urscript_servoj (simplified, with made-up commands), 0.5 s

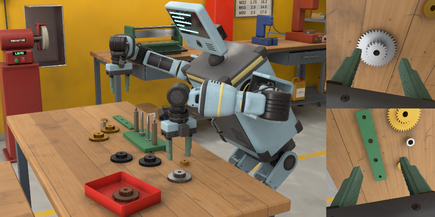R joints 143 52 -86 105 -72 106 -34, 479 -269 169, 0 0 -100, 100 0 0, 58. L joints 141 60 -100 98 -80 95 -53, 521 362 81, -1 0 -100, -100 1 1, 58. Torso joints 329. Base. Camera 1216 1617 643, -44 -86 -27, -89 45 0
right: servoj([2.5001, 0.9086, -1.5057, 1.8306, -1.2553, 1.8425, -0.5931])
right: rq_move(121)
left: servoj([2.4667, 1.0421, -1.7524, 1.7082, -1.3925, 1.6601, -0.9205])
left: rq_move(121)
set_torso([0.329])
set_base([0.000, 0.000, 0.0000])

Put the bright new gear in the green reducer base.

left: servoj([2.3840, 1.0595, -1.7731, 1.6930, -1.4483, 1.5805, -0.8969])
